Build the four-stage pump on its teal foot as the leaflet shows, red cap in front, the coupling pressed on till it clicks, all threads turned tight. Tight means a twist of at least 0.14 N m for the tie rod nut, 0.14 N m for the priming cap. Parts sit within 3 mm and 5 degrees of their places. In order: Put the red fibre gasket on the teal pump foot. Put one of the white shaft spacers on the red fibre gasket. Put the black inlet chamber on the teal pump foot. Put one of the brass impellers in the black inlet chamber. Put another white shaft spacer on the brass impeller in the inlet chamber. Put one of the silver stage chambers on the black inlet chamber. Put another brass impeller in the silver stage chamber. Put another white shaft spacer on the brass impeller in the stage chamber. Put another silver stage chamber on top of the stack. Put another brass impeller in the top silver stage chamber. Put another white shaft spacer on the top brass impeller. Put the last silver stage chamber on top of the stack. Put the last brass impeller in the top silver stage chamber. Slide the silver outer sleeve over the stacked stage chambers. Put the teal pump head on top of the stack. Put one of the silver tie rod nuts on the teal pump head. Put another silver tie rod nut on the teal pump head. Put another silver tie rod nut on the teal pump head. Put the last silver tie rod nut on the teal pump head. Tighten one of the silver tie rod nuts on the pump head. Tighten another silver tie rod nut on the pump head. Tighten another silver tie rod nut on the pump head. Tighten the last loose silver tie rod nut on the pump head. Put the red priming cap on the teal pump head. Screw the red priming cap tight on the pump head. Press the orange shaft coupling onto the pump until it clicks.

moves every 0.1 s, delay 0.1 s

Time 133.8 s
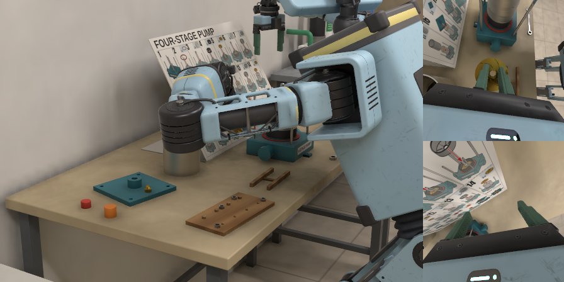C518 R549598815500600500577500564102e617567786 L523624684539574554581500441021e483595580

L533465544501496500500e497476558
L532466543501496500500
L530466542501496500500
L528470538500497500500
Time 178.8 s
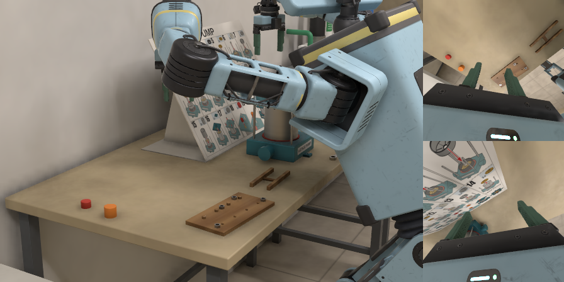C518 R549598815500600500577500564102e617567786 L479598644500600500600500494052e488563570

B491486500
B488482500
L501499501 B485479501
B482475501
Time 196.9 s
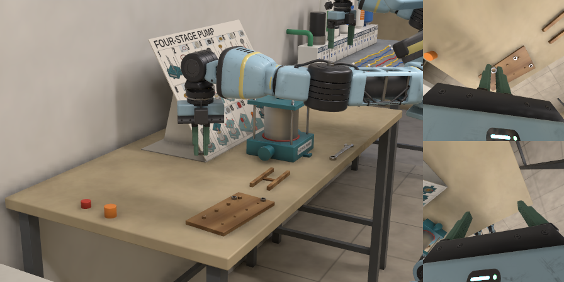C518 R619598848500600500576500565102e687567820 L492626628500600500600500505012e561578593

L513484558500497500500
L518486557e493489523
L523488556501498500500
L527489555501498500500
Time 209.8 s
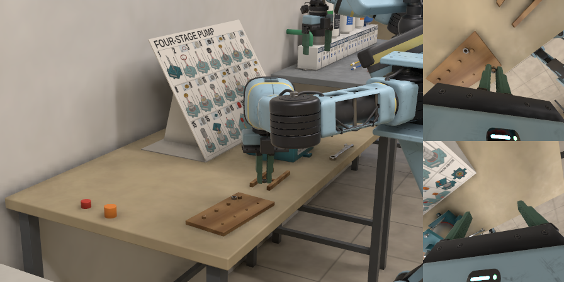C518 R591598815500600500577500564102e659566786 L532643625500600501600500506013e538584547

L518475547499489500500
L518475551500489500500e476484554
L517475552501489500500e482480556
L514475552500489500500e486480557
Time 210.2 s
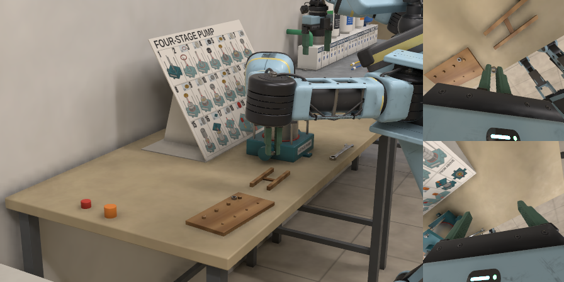C518 R591598815500600500577500564102e659567786 L539632644500600500598500521013e527577568

L509475554500489500500
L504478555500489500500
L499478556501489500500
L494479556501488500500
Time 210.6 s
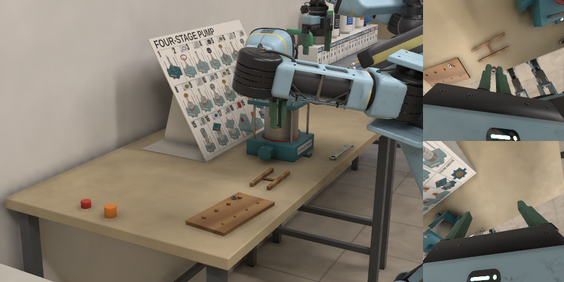C518 R591598815500600500577500564102e659567786 L543622664500600499593500536012e523570593

L491479556501489500500
L488480556501489501500e513487550
L486481555500489501500e517488550
L486482553500490501500e521489550
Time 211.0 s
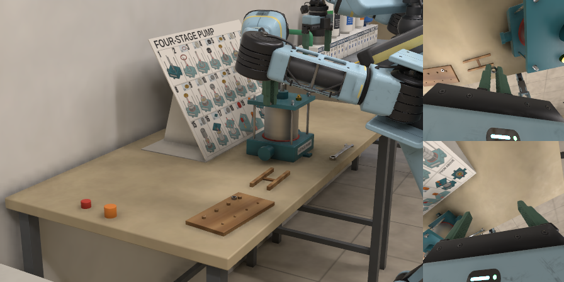C518 R591598815500600500577500564102e659567786 L540611693501600500584500554012e527564617

L486483551501490501500
L488486545501491501500
L490490536501493501500
L492499523501496501500
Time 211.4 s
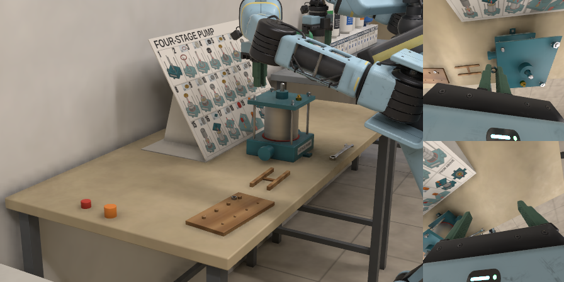C518 R591598815500600500577500564102e659567786 L534604715501600499575500566012e537561639

L495508511501498501500
L497509503
hold
hold
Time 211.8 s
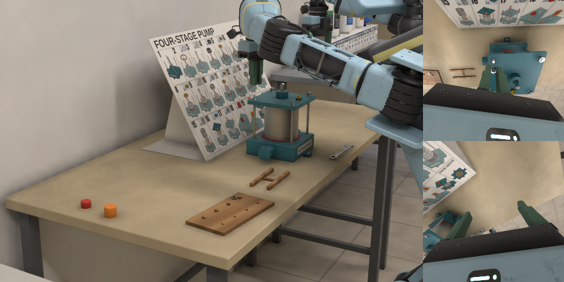C518 R591598815500600500577500564102e659567786 L532605722500600500572500569012e541562645

hold
hold
L499507501
L498515501499500500500
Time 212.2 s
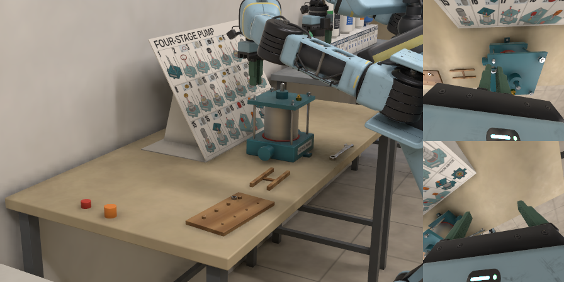C518 R591598815500600500577500564102e659567786 L532605721500600500572500569012e541562645

L499518501
L499516501
L500512499
L502508498
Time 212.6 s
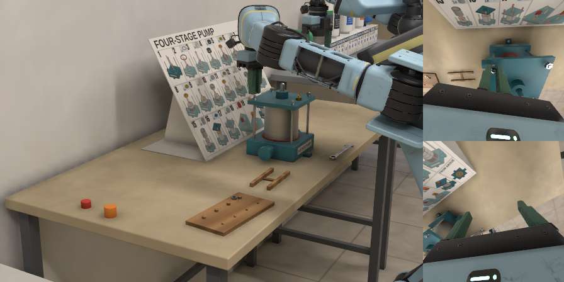C518 R591598815500600500577500564102e659567786 L532613722500600499572500569012e540566646

L501504499
L500503500
hold
hold
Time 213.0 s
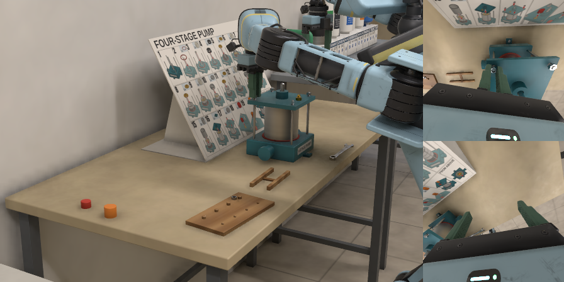C518 R591598815500600500577500564102e659567786 L532615722500600500572500569012e539567645

hold
L500503500
L500505500500500500510
L500504499500500500508
hold
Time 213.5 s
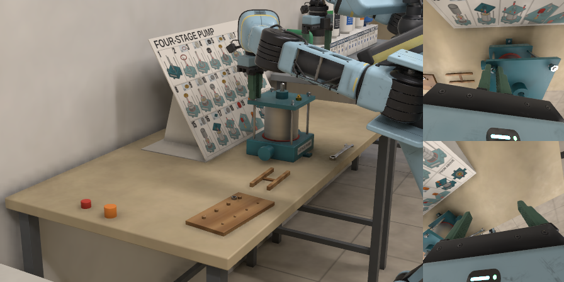C518 R591598815500600500577500564102e659567786 L532616722500600500572500569014e539567645

hold
L500499500
L500493500
L500484500
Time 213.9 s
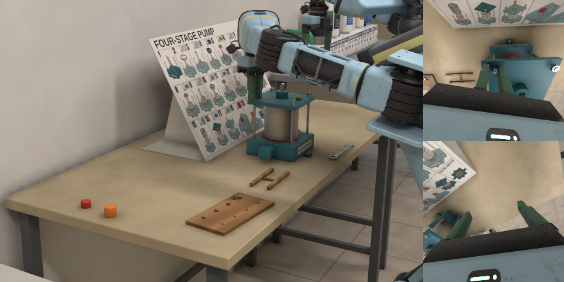C518 R591598815500600500577500564102e659567786 L532616721500600500572500569020e539568645

L500472501500497500500
L500464499500493500500
L499471490500490500500
L496486480500487500500
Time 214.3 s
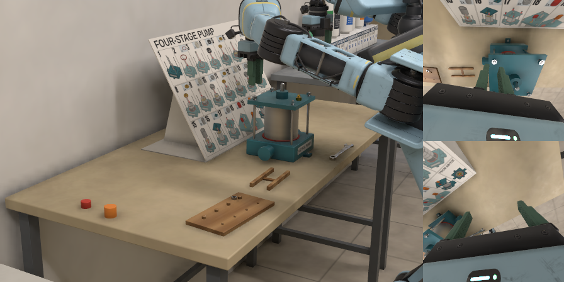C518 R591598815500600500577500564102e659567786 L532603721500600500567500574020e541562646

L492504466500485500500
L490518456500483500500
L489525449500482499500
L489526446500482499500
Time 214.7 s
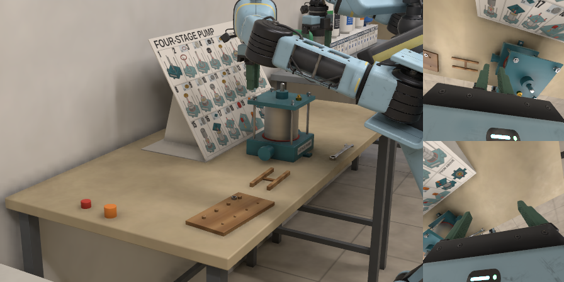C518 R591598815500600500577500564102e659567786 L529606705500600500548500588020e533561631

L489527445499482500500
L489527445499481500500e487509446
L489527445500481499500e491510446
L489526445500482499500e495512447
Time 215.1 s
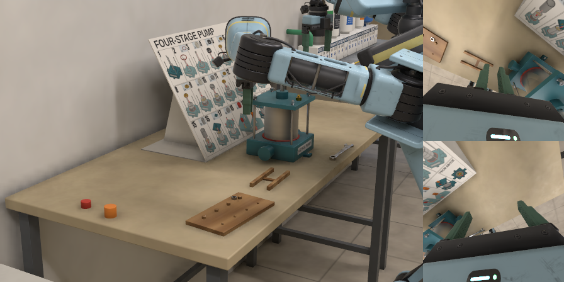C518 R591598815500600500577500564102e659567786 L524618680500600500520500598020e524565606

L489526446499482500500e499513448
L489527446499481500500e504512448
L489525446500481500500
L489525446500482500500
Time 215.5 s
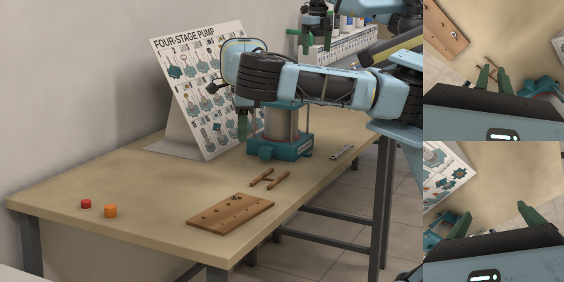C518 R591598815500600500577500564102e659567786 L519630656500600500492500600020e524571582

L489525446499482500500
L490527447499482500500
L491526455500485500500
L493525465500488500500
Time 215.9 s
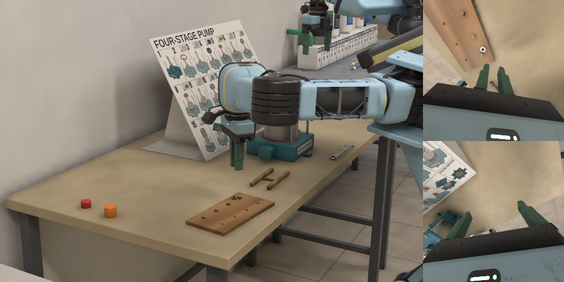C518 R591598815500600500577500564102e659567786 L514642633500600500465500594020e530578560

L496521480499493500500
L498516492e502502497
L499509499
L500503500500500500500
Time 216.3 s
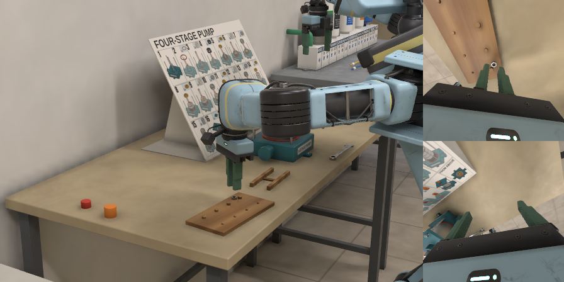C518 R591598815500600500577500564102e659567786 L513650625500600499457500590020e534582552

L500501500
hold
hold
hold
L501505501500498500500
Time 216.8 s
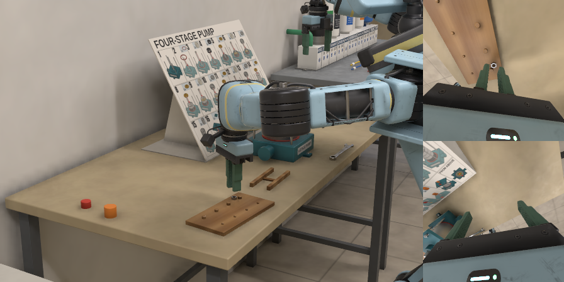C518 R591598815500600500577500564102e659566786 L513650625500600500457500590020e534582553

L502511501501497500500
L501515501
L500516500500499500500
L500514501
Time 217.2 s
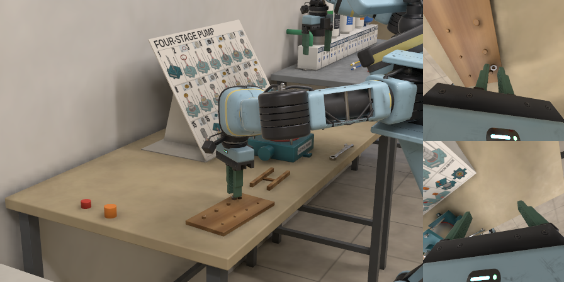C518 R591598815500600500577500564102e659566786 L513655626500600500454500589020e534583553

L500509500500500500480
L500505500
hold
hold
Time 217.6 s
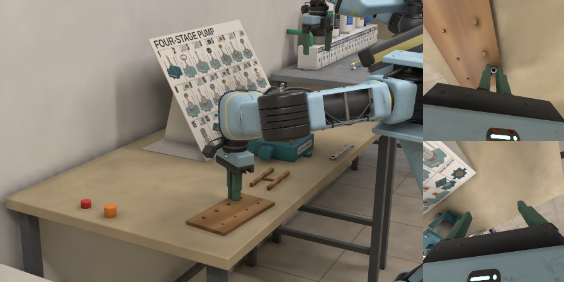C518 R591598815500600500577500564102e659566786 L513657626500600500454500589012e534584553

R499500499500500500460 L501504499
R495501494500498500460 L501498499
R490501486500496500460 L501488500
R482502474500494500460 L500472501500498500500
R474503462500491500460 L501461503500497500500
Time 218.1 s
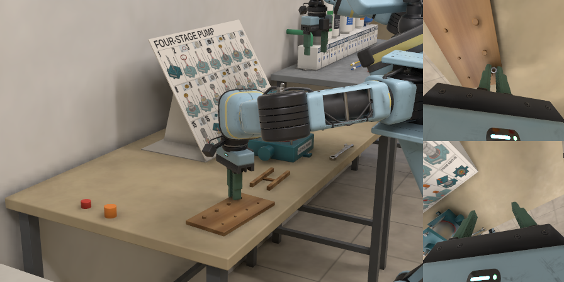C518 R589598812500600500575500566070e659567786 L513655626500600500454500589012e534584553

R469504454500488500466 L507463512500497500500e497485506
R466505450500487500500 L514470524500496500500e491483517
R465505450500487500500 L521473537499495500500
R465505450499487500500 L526475546499495499500
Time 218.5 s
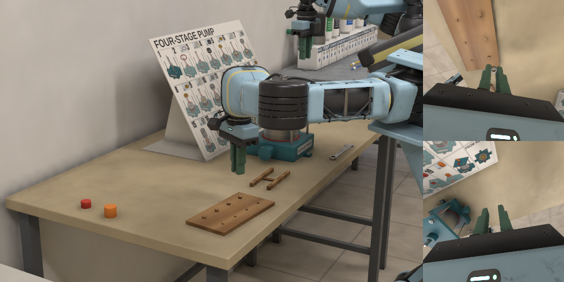C518 R576600793500600501563500577022e650566785 L516640631500600501449499586012e533578556

R465505449499487500500e468495488 L528475549500495500500
R465506449500487500500e465494485 L528475549501494500500
R465504449500487500500e464495482 L528475549501494500500
R467504451499488500500 L528475549500494499500
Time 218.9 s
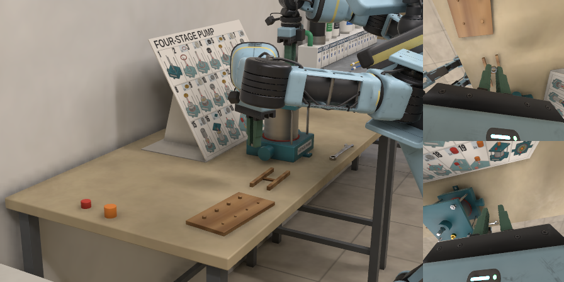C518 R561602770500600500546499589022e635565779 L528628652500600500442500582012e526571575

R471505458500490500500 L528475549500495499500e499479552
R477506466500491501500 L528475549501495500500
R486510479 L529476549501494500500
R494514491499498500500 L529476549500494500500
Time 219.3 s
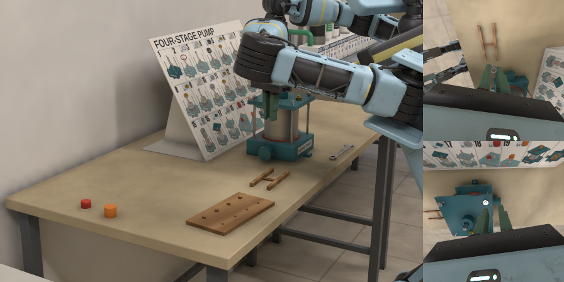C518 R548604750500600500531499595022e621564771 L541617674500600500435500576012e525562599

R498509498 L528475550500495500500
L527476548501495500500
L524479540501495500500
R500500500 L519486531501496500500
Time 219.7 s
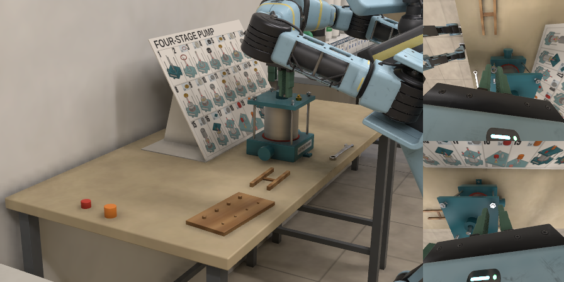C518 R546608748501600500529500596022e619566770 L553606696500600500429501570012e531555622

L511498520
L505508510
R500500500 L501508504500500500500
hold
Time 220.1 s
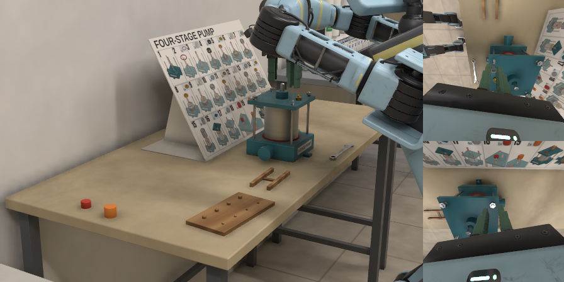C518 R546608748500600500529500596022e619566770 L559605706500600500427500568012e536554632

hold
hold
hold
R500505500501500500500 L500507500
R500511499 L500514500
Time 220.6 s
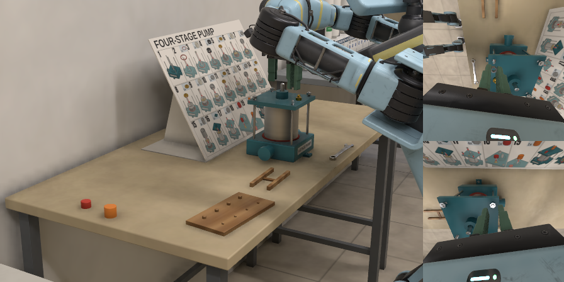C518 R547608748500600500529500596022e620566770 L559605706500600500427500568012e536554632

R499514499 L499517500
R499514499 L499516500
R500512500 L500513501e500502502
R500509500 L501508502
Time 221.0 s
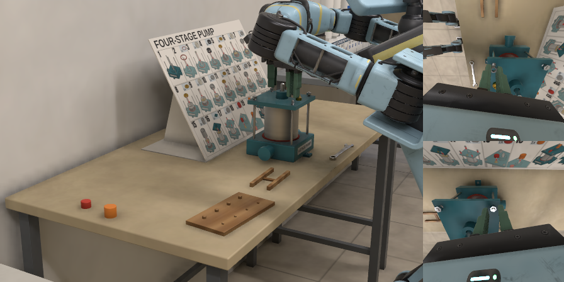C518 R546614748500600500529500596022e619568771 L559612706500600500426500568012e535557632

R500505500 L502504502
L500504500
hold
hold
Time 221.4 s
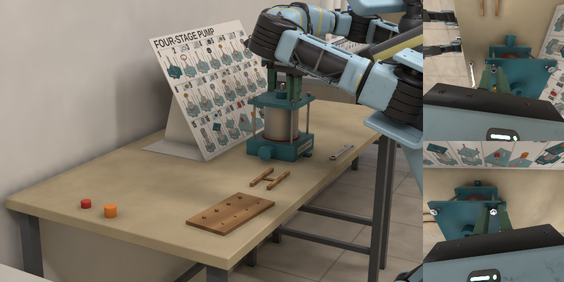C518 R546616748500600500529499596022e619569771 L559615706500600500426500568012e535558633

R500500500500500501479
hold
hold
hold
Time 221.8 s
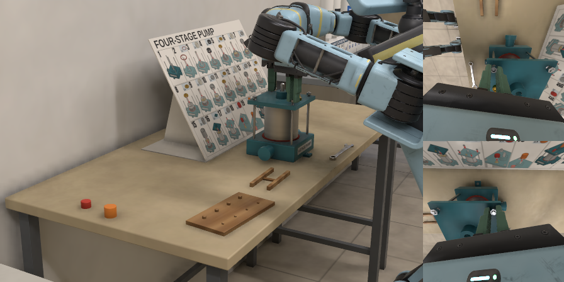C518 R546616748499600500529500596013e620569771 L559615706500600500427500568012e535558633

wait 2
L500502500
L500503500
L501504500
L501504500
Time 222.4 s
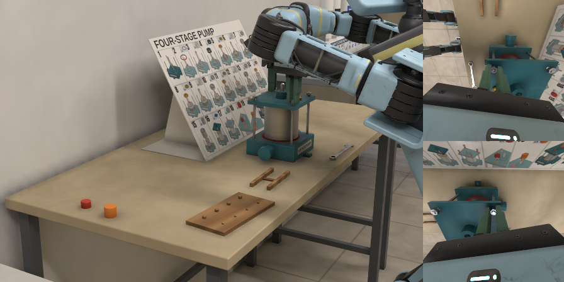C518 R546616748499600500529500596012e620569771 L559615706500600500427500568012e535558633

hold
hold
R500500500500523500500 L500503500500523500500
R500500500500547500500 L501503500500547500500
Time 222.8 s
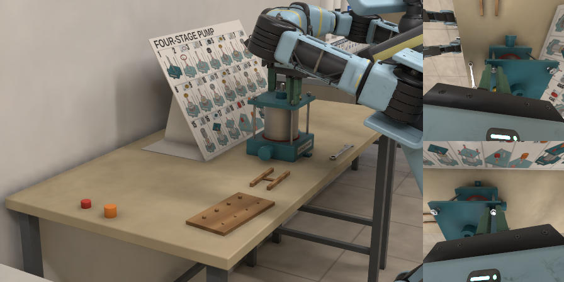C518 R546616748499600500534500594012e620569771 L559616706500600500430500571012e535558633

R500500500500555500500 L501503500500556500500
R500500500500556500500 L500503500500556500500
R500500500501556500500e500493498 L500502500500556500500
R500500500501556500500 L500502500500557500500
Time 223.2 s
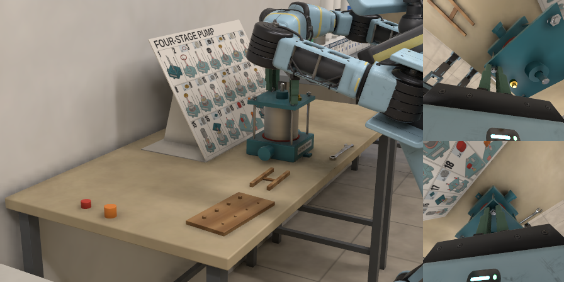C518 R546616748500600500593500537012e620569771 L559616706500600500505500600012e533562633

R500500500500557501500 L500502500500558499500
R500500500500558501500 L500502501500558499500
R499500500501558500500 L500502501500559500500
R499500500501558500500e500494498 L500502501500559500500
